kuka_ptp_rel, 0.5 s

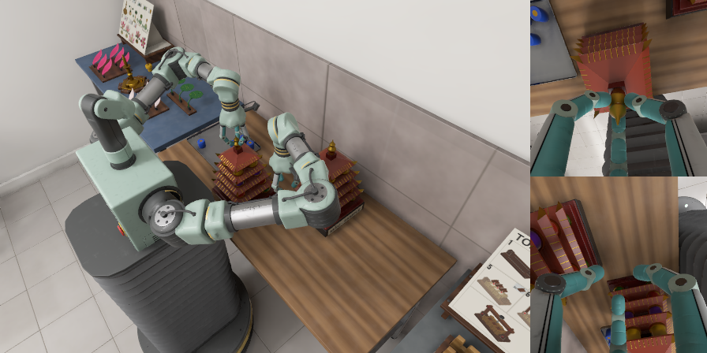R joints 107 45 -96 117 -112 109 81, 428 -199 248, 0 0 -100, -71 70 0, 41, tips 0 -29 146, 25 14 147, -25 14 147. L joints 106 22 -85 111 -111 115 -20, 412 48 290, 1 -1 -100, 31 -95 1, 20, tips 0 17 147, 16 -10 147, -16 -9 146. Torso joints 356. Base. Camera -65 -787 1118, 39 56 -73, 78 -63 -6

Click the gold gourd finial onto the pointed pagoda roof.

R: GRIP(41.0)
L: PTP_REL {A1 0.71, A2 -0.03, A3 0.21, A4 -0.44, A5 0.50, A6 0.46, A7 -0.53}
L: GRIP(38.4)
L: SET_thumb({thumb_x 0.0, thumb_y 4.3, thumb_z 0.1})
L: SET_index({index_x 2.0, index_y -1.0, index_z 0.0})
L: SET_middle({middle_x -2.1, middle_y -1.7, middle_z 0.0})
